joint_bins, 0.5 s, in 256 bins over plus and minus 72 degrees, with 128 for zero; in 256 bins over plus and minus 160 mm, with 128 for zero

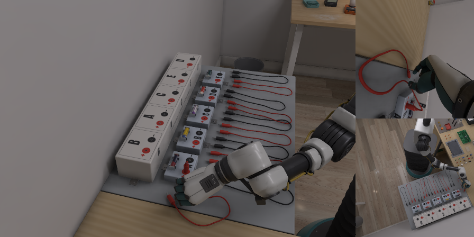R joints 34 6 72 -29 -59 -17, 628 -400 860, 6 -70 -71, 100 9 0, 13, tips 15 27 124, 15 66 125, 7 44 74, -10 40 66, -21 39 59. Torso joints 314. Base. Camera 994 30 1576, -49 -60 -63, -76 64 -2

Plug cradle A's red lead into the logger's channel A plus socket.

150 125 86 100 123 169 32 128 128 128 128 128 128 128 128 128 128 128 128 128 128 128 128 128 128 128
